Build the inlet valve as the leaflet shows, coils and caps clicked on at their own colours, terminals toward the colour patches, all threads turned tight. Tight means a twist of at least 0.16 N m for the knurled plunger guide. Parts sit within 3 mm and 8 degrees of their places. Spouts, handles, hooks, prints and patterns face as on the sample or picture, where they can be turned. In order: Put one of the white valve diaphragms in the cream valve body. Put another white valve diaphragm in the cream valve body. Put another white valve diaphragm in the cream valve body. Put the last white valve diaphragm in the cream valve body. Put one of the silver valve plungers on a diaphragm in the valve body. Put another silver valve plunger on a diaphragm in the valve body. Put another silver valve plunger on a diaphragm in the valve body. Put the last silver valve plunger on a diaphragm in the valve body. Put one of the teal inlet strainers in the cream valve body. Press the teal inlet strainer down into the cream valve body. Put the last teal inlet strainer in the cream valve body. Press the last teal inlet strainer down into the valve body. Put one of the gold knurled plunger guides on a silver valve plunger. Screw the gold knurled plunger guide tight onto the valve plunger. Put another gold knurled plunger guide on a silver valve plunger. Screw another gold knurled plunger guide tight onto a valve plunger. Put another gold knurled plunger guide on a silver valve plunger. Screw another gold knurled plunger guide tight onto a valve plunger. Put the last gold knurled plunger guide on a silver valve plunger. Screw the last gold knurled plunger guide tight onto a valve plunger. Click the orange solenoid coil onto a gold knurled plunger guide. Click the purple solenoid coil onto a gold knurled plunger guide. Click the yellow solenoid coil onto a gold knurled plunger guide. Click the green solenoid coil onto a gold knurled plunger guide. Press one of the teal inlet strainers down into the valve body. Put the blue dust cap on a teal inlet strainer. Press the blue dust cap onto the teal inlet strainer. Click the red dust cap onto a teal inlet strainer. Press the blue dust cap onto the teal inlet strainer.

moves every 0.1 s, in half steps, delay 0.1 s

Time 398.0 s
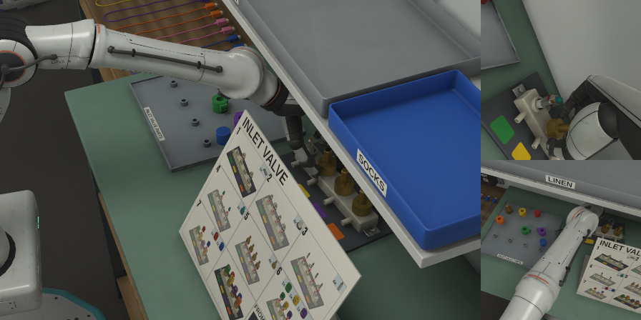C543 R542766538530589465578498563025t521534677i522599678m509562605r486557594l469556585e402679517

Rt500506500i500494500
Rt500501500i500494500
Rt500502499i499498499
Rt501509498i501492498m500500499r500500499l501500499
Rt501516496i502486496m500500496r500500496l501501496
Rt502521495i503481495m500500495
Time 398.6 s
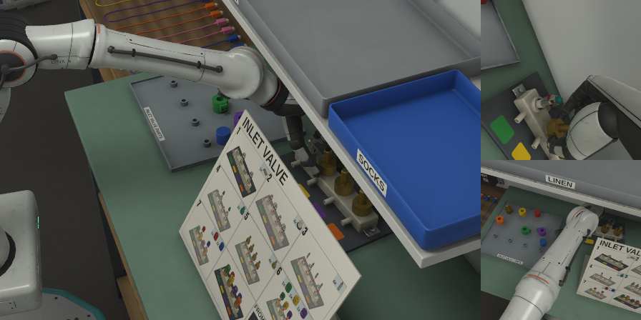C543 R542766538530589465578498563018t521537677i521593678m509562604r486557593l470556585e402679517

Rm500500495r500500496l501501496
Rm500500496r500500496l501501497
R498498500500498500500m500500496r500500496l501501497
R498498500500496500500m500500496r500501496l500500497
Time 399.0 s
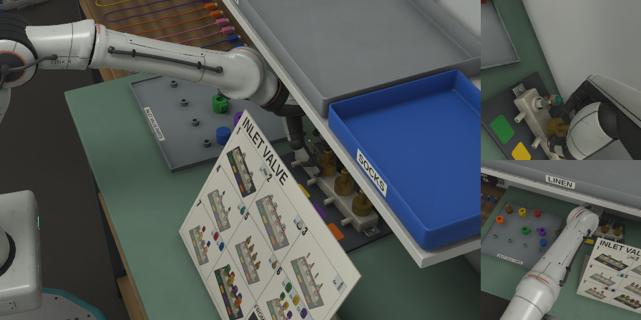C543 R542766538530589465578498563017t521539677i522592678m509562598r486557588l470557579e402679516

Rm500500496r500501496l500500497
R500498500500510500500m500500496r499501496l500501497
R500498500502526500500m500500496r499501497l500501497
R502498502502536500500
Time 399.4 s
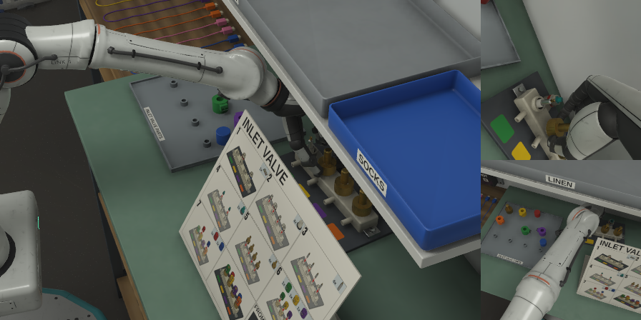C543 R542766538530589465579498562017t521539677i522592678m509562593r486558583l470558575e402679517

R502498502500542500500m500502498r500502498l500501498
R504498502500544500500
R506498502500548500500
R506498502500560500500m500500499r499502499
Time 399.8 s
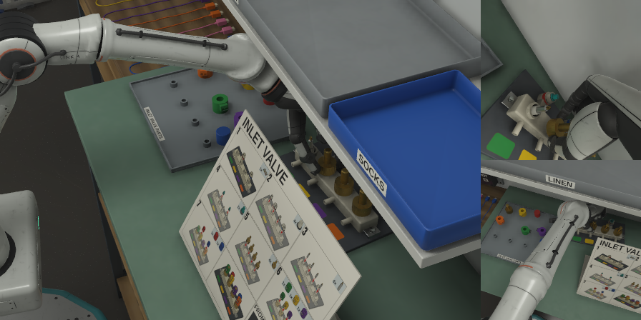C543 R542766538518590459594498535017t521539677i522592678m509564590r486560580l469559573e405681521

R508498500500570500500
R508498500498572498500
R508498498498570498500
R506498498500560500500
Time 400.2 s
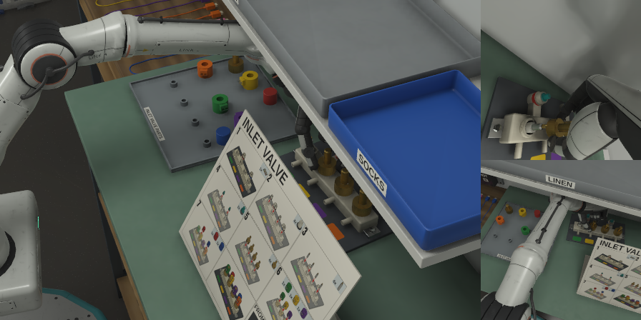C543 R543766538497590457599498487018t520538677i522591678m509564589r485561579l469559572e416691529

R504498498498548500500
R502498498498532500500
hold
hold
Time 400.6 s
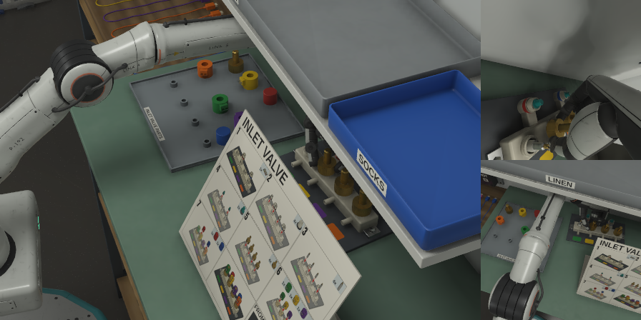C543 R543766538482591462588497452018t519538677i522591678m509564589r485561579l469559572e427706535

hold
R498498500500502500500t503514497i501488497
R498498500500500500500t501504499i500496499
R498498500498484500500t500499500i500501500
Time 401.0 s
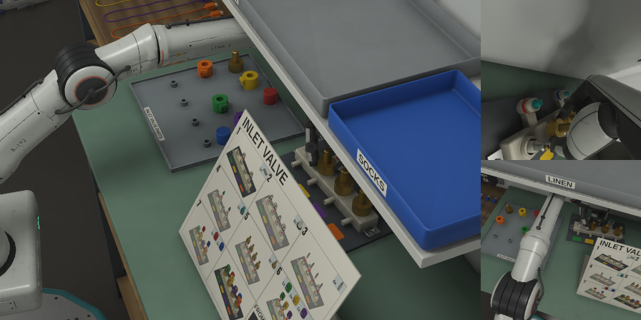C543 R543766538481590462587497451018t519538677i522591678m509564589r485561579l469559572e428707536

R496498500498466500500t500499500
R492496500500450500500t500499500i501502500
R492498498500440500500t500498500i501502500
R490498498500432500500t500496500i500505500m500499503r500499502l500499502
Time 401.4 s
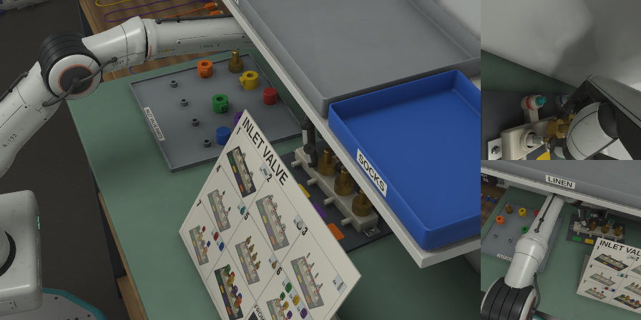C543 R543766538490589457596497472021t520536677i522593678m509564589r485561579l469559572e420697533

R488498499500426500500t501498500m500499508r500498506l501497504
R490496498502430498500i499503500m500499508r501495507l501497508
R492498496502442498500t501501500m500500509r500498508l501499505
R492500494502448500500t501501500m499499508r500499506l501500503
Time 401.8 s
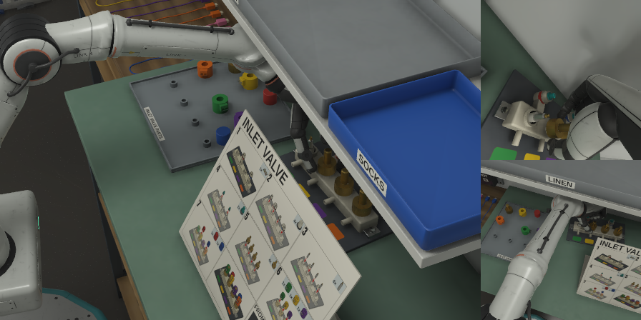C543 R542766538513589455597498524025t520533677i522598678m509562596r486558585l469556577e408683524

R494498494502454500500m500498505r500501505l501500502
R496496494504462500500m500500503r500500503l500500502
R496498496502468500500m500501502r500500503l500500502
R498498496502482500500l500500502
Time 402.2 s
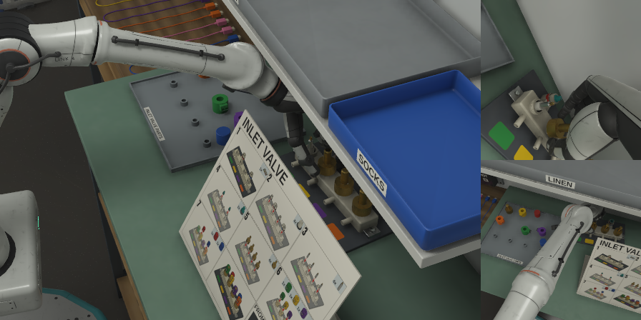C543 R542766538527588462583499556024t521534677i522599678m509561603r486557592l469556582e403679518

hold
R500498498502500500500m500501502l501499502
hold
Rt501504500i500496500
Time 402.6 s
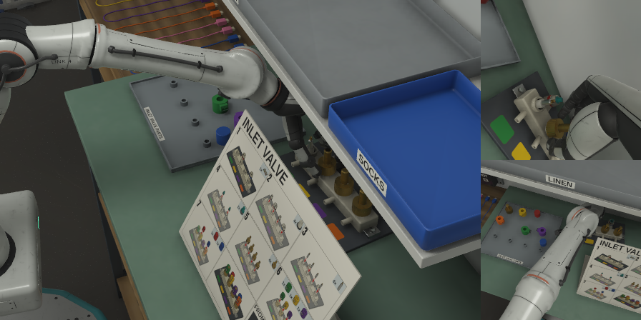C543 R542766538530588465578498563025t521534677i522599678m509562605r486557594l470555584e402679517

Rt501506500i500494500m500500501
Rt500506500i500494500
R498500498500498500500t500500499i500494500
Ri500494500
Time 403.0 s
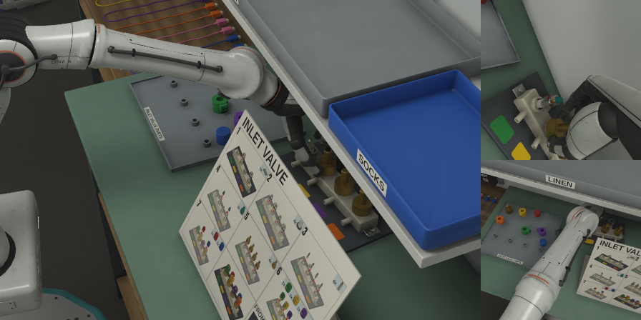C543 R542766538530589465578498563018t521538677i522593678m509562605r486557594l470555585e402679517

R498500498502498500500t500502499i500498499
R498500498502500500500t501510499i501492498m500500498r500500498l500500498
R500500498500514500500t501517497i502486496m500500495r500500496l501500496
R500500500500528500500t502520495i503481494r500500496l501501496
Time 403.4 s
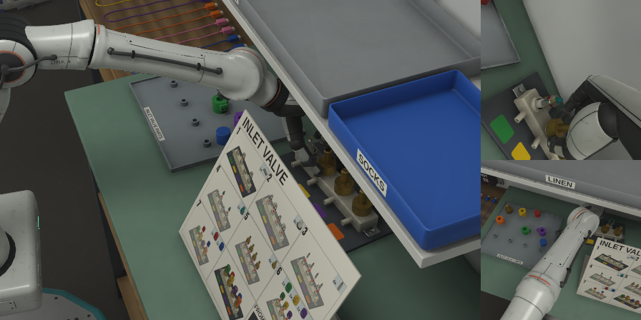C543 R542766538530589465578498562016t521540676i522591678m509562604r486557593l470555583e402679516

R502500502500536500500m500500495r500500496l501501496
R504500502502540500500t502519495i503480494m500500496r500500496l501501496
R504498502500544500500m500500496r500500496
R504498500500550500500m500500496r500501496l500501497
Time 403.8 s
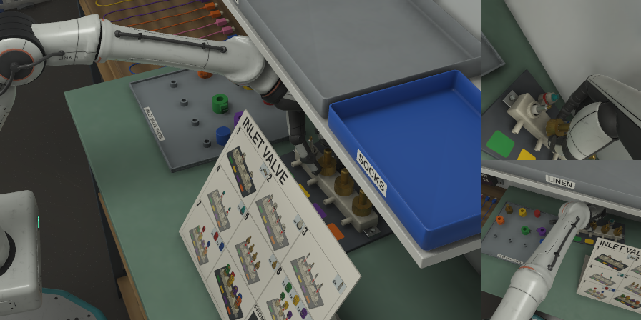C543 R542766538519589460592498539015t521540676i522591678m510562598r486557587l470557578e404680520

R506498500500562500500m500500496r500501496l500501497
R508498500500572500500i502481494m500500496r499501496l500501497
R508498500500572498500m500500496r499501497l500501497
R506498498498566498500
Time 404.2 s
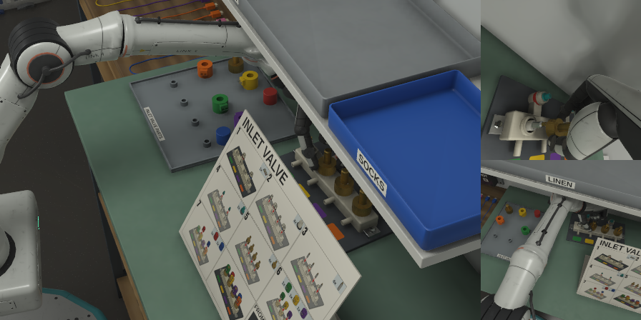C543 R543766538496590457599497485015t521540676i521590678m510562592r486558582l470558574e416691529

R506498498498558500500t503520495m499501497r500502498l500501499
R504498498498548500500
R502498498498530500500
Rm500501500r499502499
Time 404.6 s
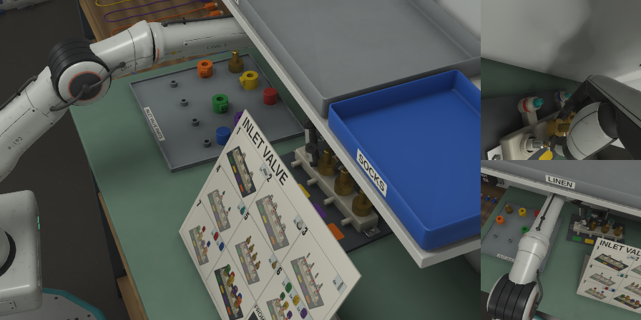C543 R543766538483590461589497454016t520540677i521590678m509563589r486560580l469559573e425704535

hold
hold
R498498498500502498500t502513497i502488497
R498498498500500498500t500503499i500497499r500499500
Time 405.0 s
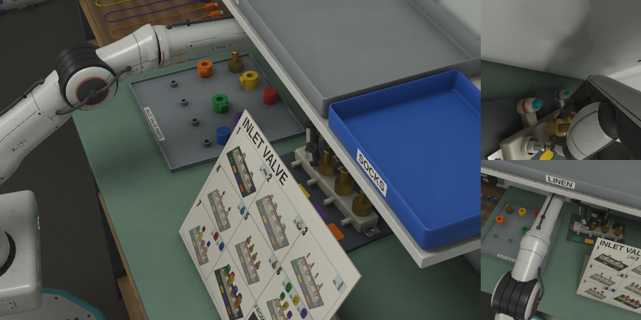C543 R543766538481590461587497451016t520540677i521590678m509564589r485561580l469559572e428708536

R498498500500484500500t500499500i500501500
R496498500500464502500t500499500i500501500
R494498500498450500500t500498500i500502500
R492498498498440498500t500498500i500502500
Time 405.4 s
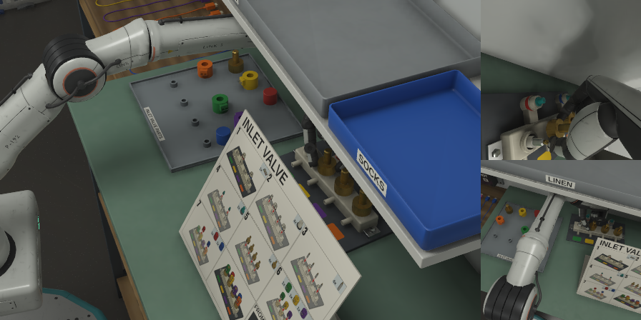C543 R543766538487590458594498467020t520537677i521592678m509564589r486560580l469559572e424701534

R490498498500432500500t500496500i500505500m500500503r500499502l500499502
R488498499502426500500i500505500m500498509l500499504
R490498498502430498500t501498500m500499506r500498508l500498504
R490496496502442498500t501500500m500497507r500499506l501498508
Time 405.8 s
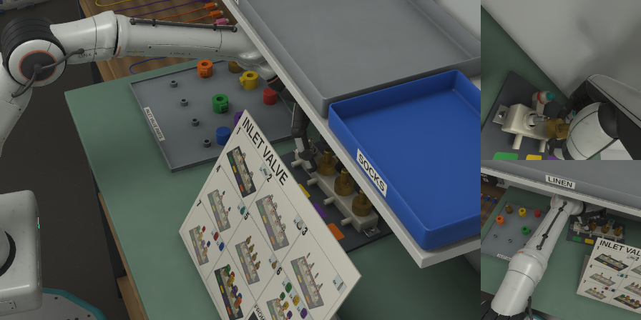C543 R542767538510589455598499518025t520533677i521598678m509563595r486559582l468558575e410686526

R492498496502448500500t501501500m500498506
R494498496502454500500r500500503l500501504
R496498496502460500500m500500503r500500503l501500502
R496496494504468498500m500501503r500500503
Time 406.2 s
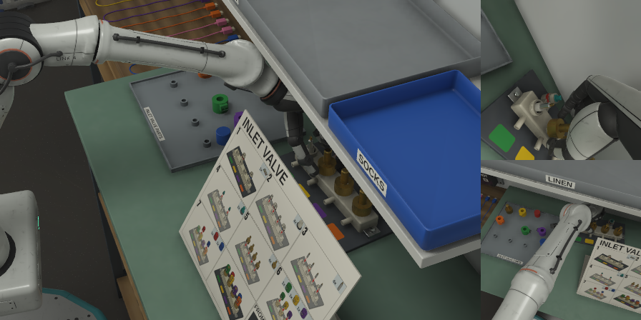C543 R542767538526588461584499554024t521534677i522599678m509560602r486558589l469557582e403680519

R498498496504482498500r500500503l501499501
R500498498502494500500m500501502r500500503l501499501
Rm500501502
R498498498r500500501
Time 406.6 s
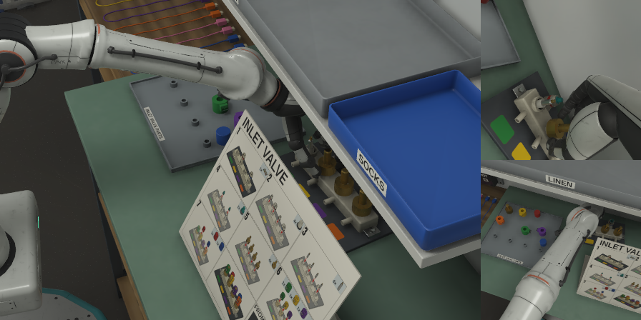C543 R542766538531588465578498563025t521534677i522599678m509561604r486558593l470555584e402679517

Rt500504500i500497500
Rt500505500i500495500
Rt500505500i500495500
Rt500499500i500495500
Rt500499500i500495500
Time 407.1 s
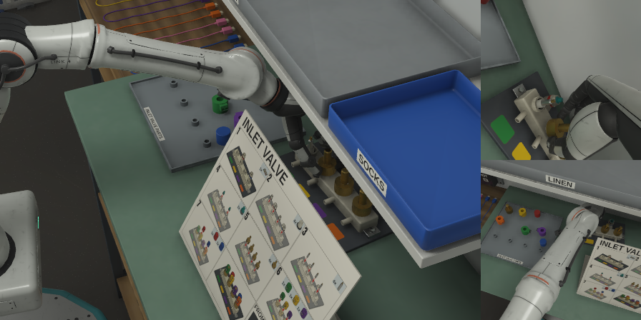C543 R542766538531589465578498563019t521537677i522595678m509562605r486557593l470555584e402679516

Rt500502500i500499500
Rt501510498i501493498m500500499r500500499l500500499
Rt501517496i502486496m500500495r500500496l500500496
Rt501520495i502482495r500500496l501501496
Ri502482495m500500495r500500496l501501496
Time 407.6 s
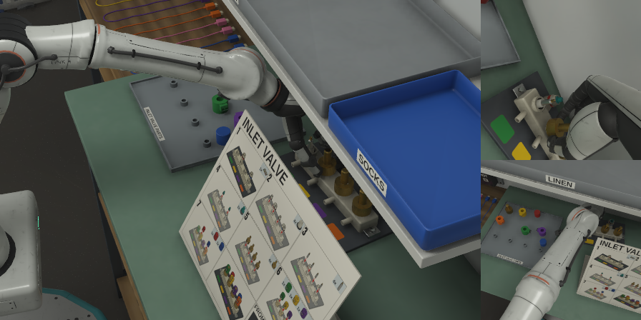C543 R542766538531589465578498563017t522539677i522592678m509562602r486557591l470556582e402679516

R498498500500498500500t501519495m500500496r500500496l501501496
R498498498500496500500m500500496r500501496
R500498498500500500500m500500496r500501496l500501497
R500498500500514500500t502519495i503482495m500500496r500501496l500501497
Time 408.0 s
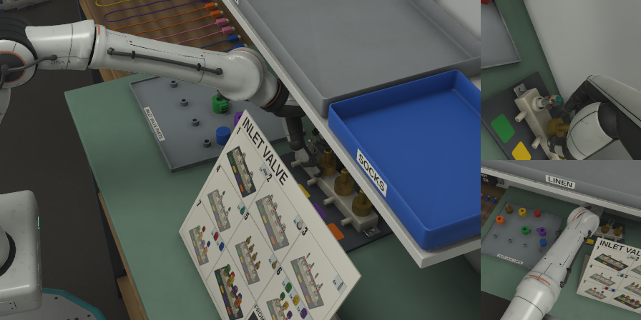C543 R542767538531589465577498564016t521539676i521592678m510562596r486558586l470557577e402679516

R502498502502526500500m500500496r500501496l500501497
R502498502502536500500m500500496r499501497l500501497
R502498502500542500500
R504498502498544500500m499502498r499502498l500501498
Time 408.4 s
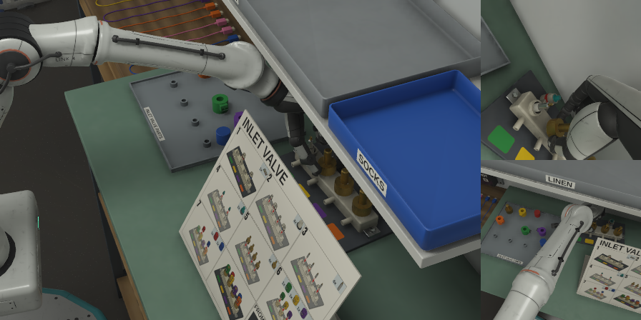C543 R542767538522589461589498546016t520539676i522591678m510562591r486559581l469558573e403680519

R504498500500550500500
R506498500500562500500
R508498500500570500500
R508498500498570500500
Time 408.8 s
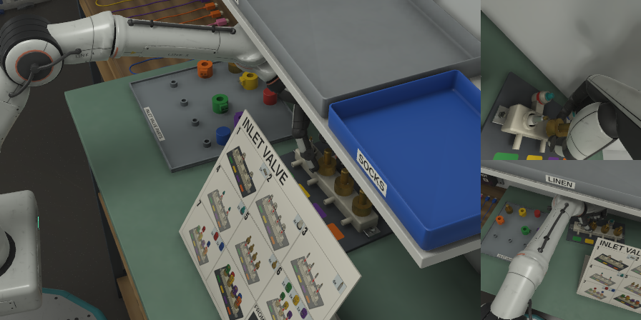C543 R543766538504590457600498505017t521539677i522591678m509564589r485560580l469559572e409685525

R506498498498566500500
R504498498500560500500
R502498498498546500500
R500498498498530500500
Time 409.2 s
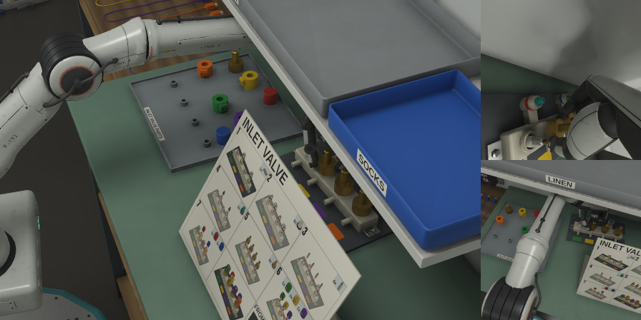C543 R543766538485591461591497459017t520538677i522590678m509564589r485560580l469559572e423700533

Rt504520495i502484495m500500499r500501499
hold
hold
hold
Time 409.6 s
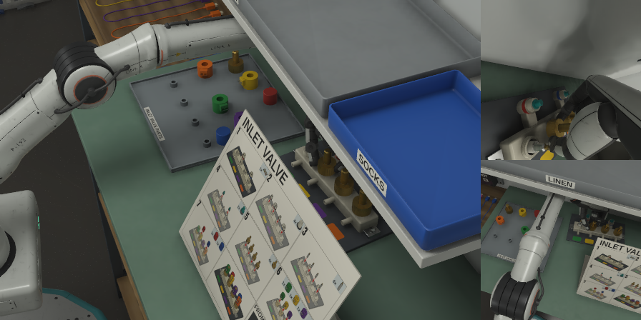C543 R543766538482590461587497451017t520539677i522591678m509564589r486561579l469559572e427707536

hold
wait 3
R498496500500502500500t503513497i501489497
R498496500500500500500t501503499i500497499
R496496500500484500500t500499500i500501500
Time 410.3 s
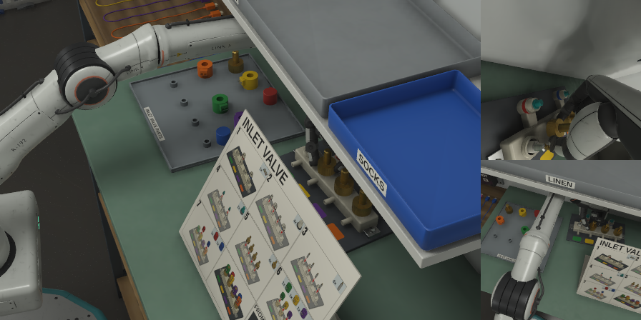C543 R543766538481590461587497451018t520539677i522591678m509564589r486561579l469559572e428707536

R494496500500466500500t500499500i500501500
R492496500498450500500t500498500i501501500
R492498500498440500500t500498500i501501500
R490500500500432500500t500496500i500504500m500500503r500499502l500499502
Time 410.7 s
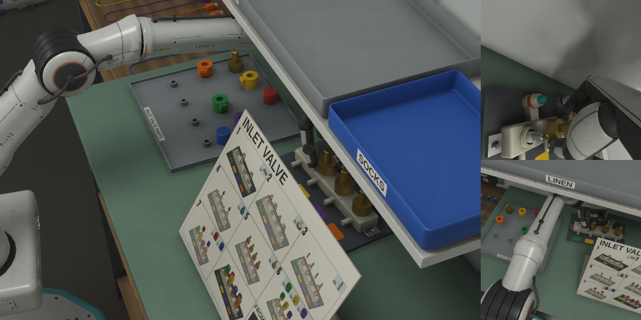C543 R543766538492589455598498478022t520536677i522594678m509564589r486561579l469559572e420697533

R490500498502426500500t500498500i499504500m500499508r501495505l501497507
R490498496502430498500m500499508r500497508l501498505
R490498496502442498500t501500500m500501506r500499505l502497505
R492500496502448500500m500499509r500500503l501499506
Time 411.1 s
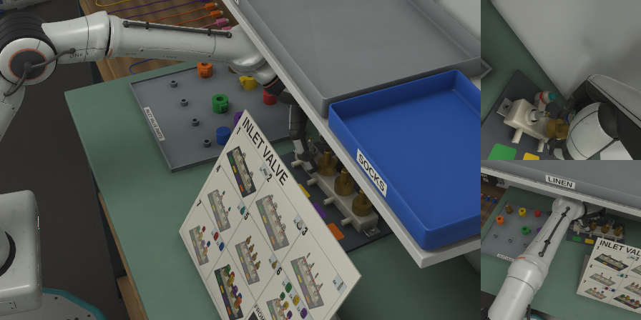C543 R542766538515588456596498529026t520534677i521599678m509563596r486557586l469557577e407683524

R494498494502454500500m500498506r500500503
R496498494502460500500t500501500m500499505r500500503l500501504
R496498496502468500500m500500503r500500503l500500502
R498498496504482500500r500500503
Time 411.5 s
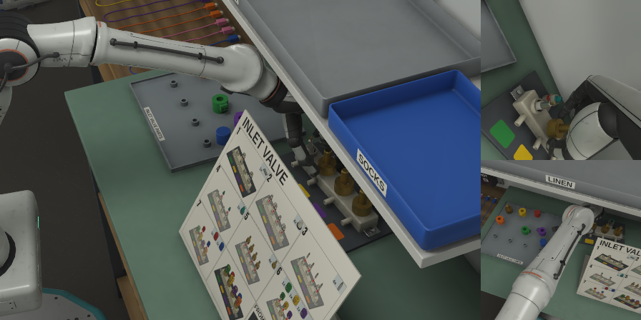C543 R542766539529588463581499559024t521534677i521599678m509561604r486557590l469556584e403679518

Rr500500503
R500498498502500500500
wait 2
Rt500503500i500496500
Rt500505500i500494500
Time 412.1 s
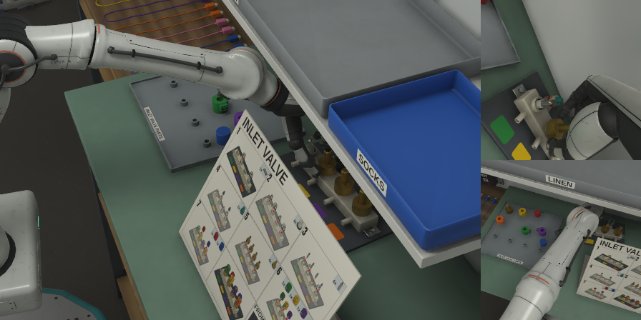C543 R542766538531589465578498563024t521534677i521599678m509561605r486557593l469555584e402679517

hold
Rt500499500i500494500
Rt500499500i500494500
Rt500501500i500498500
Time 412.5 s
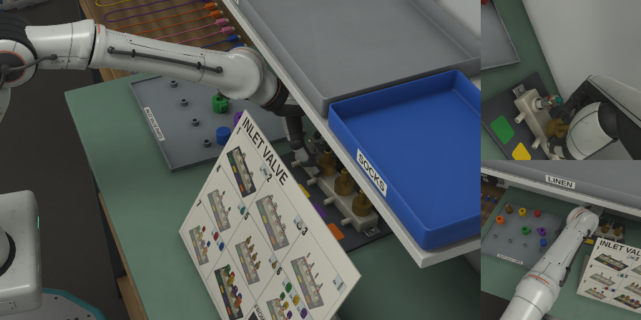C543 R542766538530589465578498563018t521537677i522593678m509561605r486557593l469555584e402679516

R498500498t501509498i501492497m500501498r500500499l501500499
Rt501516496i502485495m500499495r500500496l501501496
Rt502519495i503482494m500500495
Rt501515497i502485496m500500495r500500496l501501496
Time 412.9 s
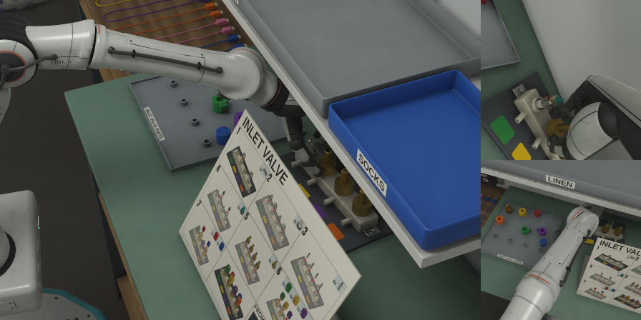C543 R542767538531589465578498563016t521539676i522591678m509561602r486557590l470556581e402679516

R498498498500498500500t501509498i501491497m500500495r500500496l501501497
R498498498500496500500t501507499i501492498m500500496r500500496l501501497
R498498500500500500500i501492498m500500496r499501496l500501497
R498498500500514500500m500500496r499501496l500501497
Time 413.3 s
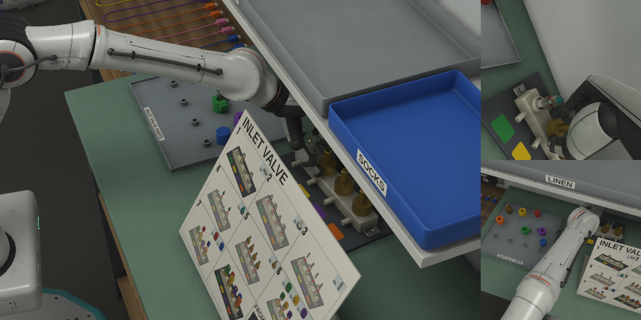C543 R542767538531589466577498564016t522539676i522592678m509562596r486557586l470557577e402679516

R500498502500528500500m500500496r500501496l500501497
R502498502500536500500t501508498i501490497m500501496r500501497l500501497
R502498502500542500500t501510498i501488497r500502498
R502498502500546500500t502512497i502486496m500502498r499502498
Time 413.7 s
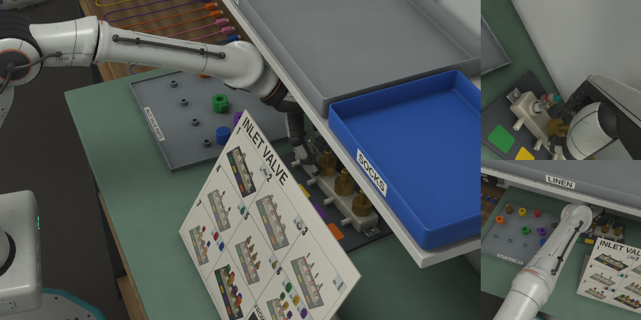C543 R542767538523589461589498546016t521539676i522592678m510562591r486558581l469559573e403680519

R504498500500550500500t502514497i503484496
R506498500500560500500t502515496i503482495r499502499
R506498500500570498500t502517496i503481495
R506498500500572498500
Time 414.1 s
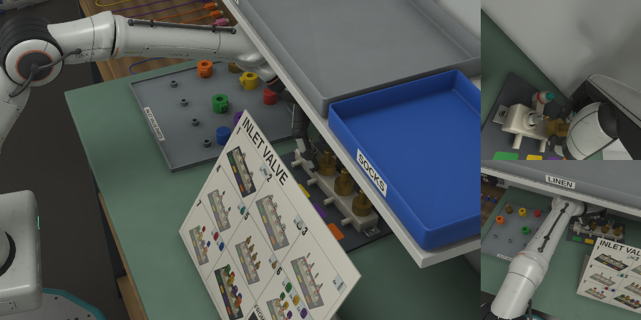C543 R542766538505590457600498506017t521540676i522591678m510564589r485561580l469559573e409685525

R506498500500568500500
R504498498498558500500
R502498498498548500500
R500498500498530500500
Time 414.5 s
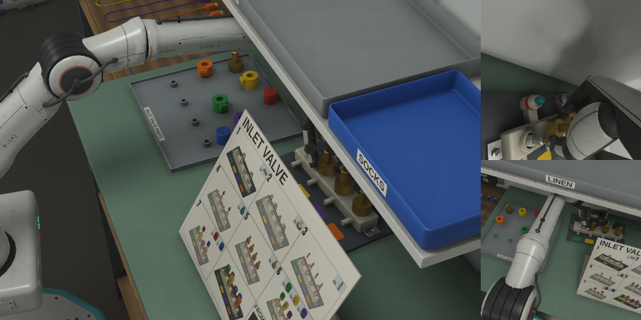C543 R543766538485591460591497460017t521539676i522591678m510564589r485561580l469559573e422699533

R498498500498512500500
R498498500
Rt502516496i502483495
Rt502510498i501489497m500500499l500500499
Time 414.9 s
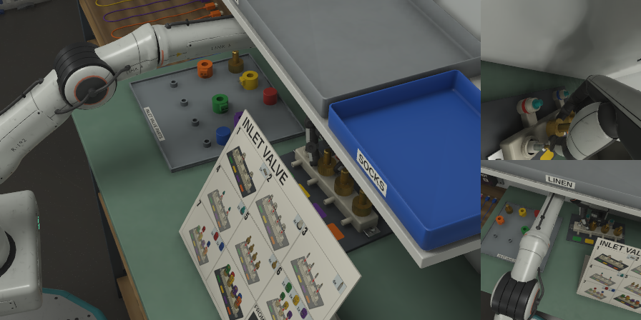C543 R543766538482590461587497451017t521540676i522591678m510564589r485561580l469559573e427707536

Rt501505499i501495499l500500499
Rt500499500i501500500m500500501l500500501
R498498500500490500500i500501500m500500501l501500501
R496498500500472500500t500498500i500501500
R494498498500454500500t500498500i500502500
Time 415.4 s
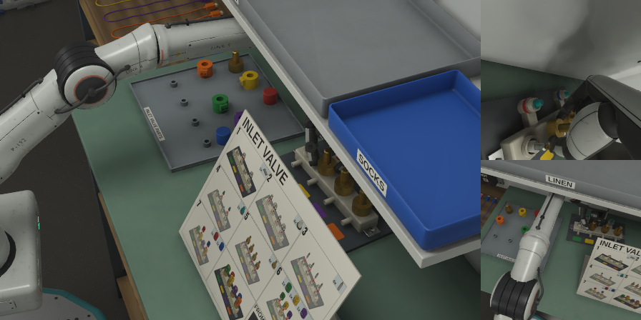C543 R543766538482590460589497454019t521538677i522593678m510564590r485561580l468559573e427706536

R492498498500440500500t500496500i500503500
R490498498500430500500i499505500m500498507r500497506l501497504
R488498501500426498500m499499508r500499506l500499504
R488498499500430498500m499500509r500499506l501498507
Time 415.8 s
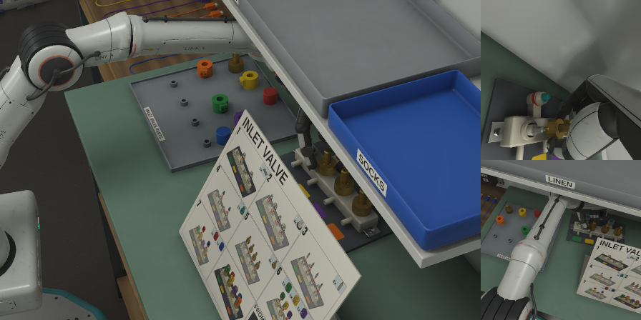C543 R543766538499589454600498495024t521534677i522597678m510563592r485560582l469558574e414690529

R490498496502440500500t501500500m500500503r500500505
R494498494502446500500m500500503l500500504
R494498494502452498500m500500503r500500503l501500502
R496496494504460498500r500500503l501500502
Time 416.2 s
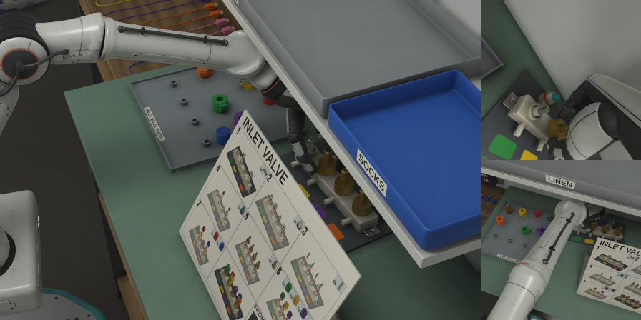C543 R542767539520588458591499542026t521534677i521599679m509562599r485559589l469556581e405681521

R496496494504466500500m500500503r500499502l501500502
R498498496502480500500m500500503r500499502l501500502
R500498498502494500500m500500503l501499502
Rr500499501
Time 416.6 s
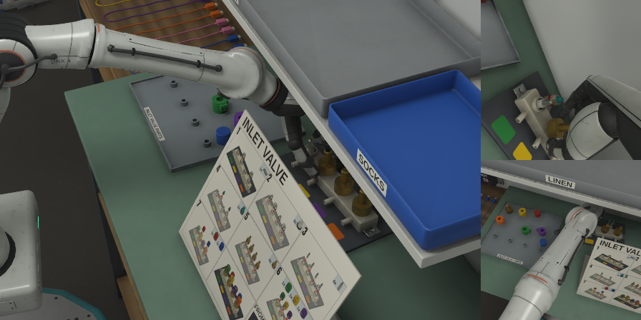C543 R542767538531588464578498562025t522534677i521599679m509562603r486559592l470556584e402679517

Rr500499501
hold
Rm500500501
Rt500505500i500493499
hold
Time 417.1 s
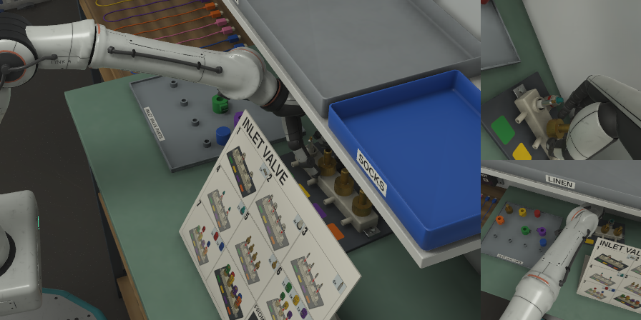C543 R542767539530589465578498563023t522535677i521598678m509562605r486557594l470555585e402679517

Rt500504500i500494500
R498498498500498500500t500499500i500496500
R498498498500496500500i500495500
Rt500504499i500497499l500500499
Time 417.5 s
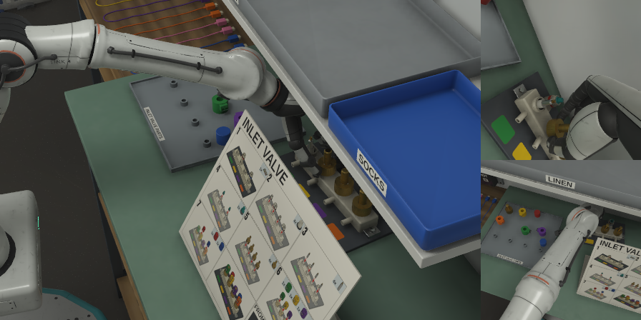C543 R542767539531589465577498563019t522537677i522593678m509562605r486557594l470555585e402679516

R498498498500504500500t500511498i501490497m500500497r500500497l500501497
R500500498500518500500t501518496i503484495m500499495r500500496l501500496
R502498500500530500500t501518496i503482495m500500495r500500496l501501496
R502498502500538500500i503482495m500500495r500500496l501501496
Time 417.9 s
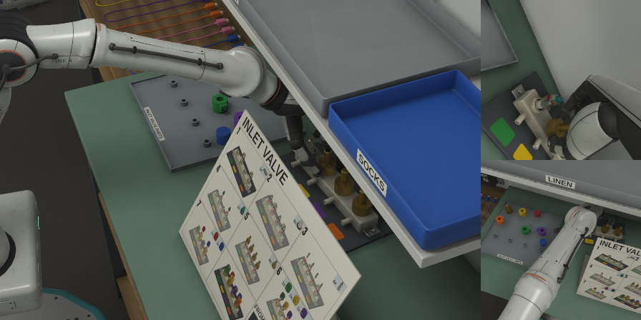C543 R542767538528589463582498557015t521540676i522591678m509561601r486557590l470556581e402679517

R502498502500542500500i502482495m500500496r500501496l501501496
R502498500500544500500t503518495m500500496r500501496l501501497
R504498500500554500500m500500496r500501496l500501497
R506498500500566500500m500500496r500501496l500501497
